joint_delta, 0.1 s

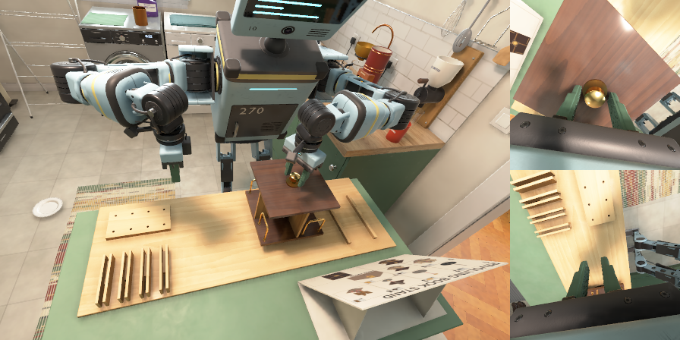R joints 129 70 -91 121 102 -99 142, 402 -338 260, 1 0 -100, -100 1 -1, 22. L joints 121 14 -87 99 -81 93 -160, 438 2 237, 0 -1 -100, -90 -43 0, 46. Torso joints 438. Base. Camera 880 -309 749, -66 27 -70, 25 96 13

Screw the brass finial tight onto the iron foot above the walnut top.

R501500501501501499500500 L516500506495516508496500 B500500500
